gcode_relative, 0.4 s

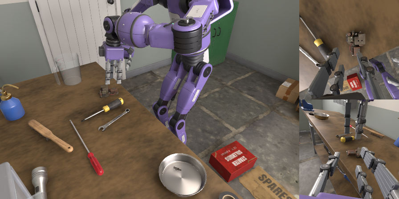R 396 -39 88, 62 71 -34, 75 -66 0, 50. L 505 69 108, 13 -4 -99, -27 -96 0, 43. Camera 844 865 612, -46 -65 -60, -82 57 0

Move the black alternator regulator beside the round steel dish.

T2 G91 G1 X-22.4 Y-9.9 Z-39.5 A1.7 B6.5 C-8.9 S43.0
